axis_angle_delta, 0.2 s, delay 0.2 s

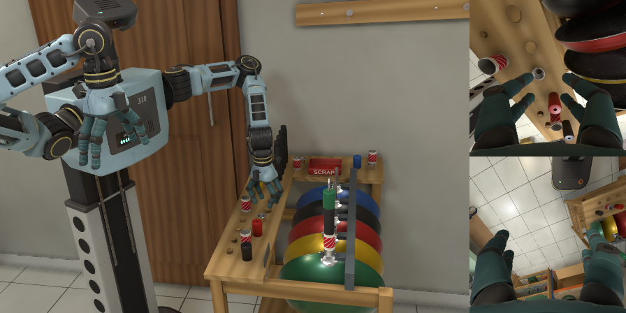R 368 -271 494, 0 0 -100, 0 100 0, 112, tips 19 -66 131, 19 66 131, -19 66 131, -19 -66 131. L 348 294 84, 1 0 -100, 100 -6 1, 42, tips 19 29 131, 19 -29 131, -19 -29 131, -19 29 131. Base. Camera 1104 -832 847, -56 72 -40, 81 58 -8

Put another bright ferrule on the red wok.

right position: 0.1 0.0 0.0; rotation: -0.38 -0.92 -0.07 0.1; thumb: 0.0 0.0 0.0; index: 0.0 0.0 0.0; middle: 0.0 0.0 0.0; ring: 0.0 0.0 0.0
left position: -2.0 0.1 -0.5; rotation: -0.14 0.99 0.03 0.5; gripper: 4.2; thumb: 0.0 0.1 0.0; index: 0.0 0.0 0.0; middle: 0.0 -0.1 0.0; ring: 0.0 0.1 0.0
base: 0.0 0.0 0.0
